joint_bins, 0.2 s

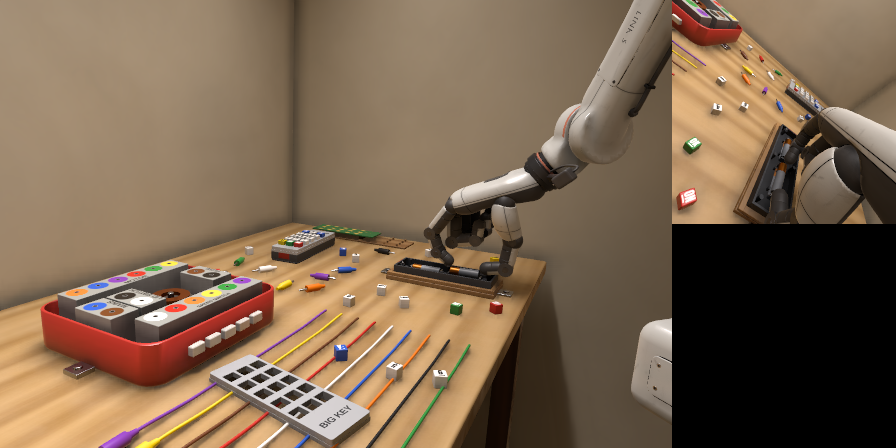R joints 5 24 127 92 34 -150, 591 77 29, 13 4 -99, 74 67 13, 26, tips 23 35 155, 23 100 159, 9 64 89, -15 61 80, -31 59 72. Torso joints 493. Base. Camera -107 559 281, 92 -32 -21, -32 -95 3

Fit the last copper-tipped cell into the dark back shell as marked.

126 127 120 98 123 167 51 128 126 128 128 128 127 128 127 132 128 127 130 128 127 130 128 128 128 128
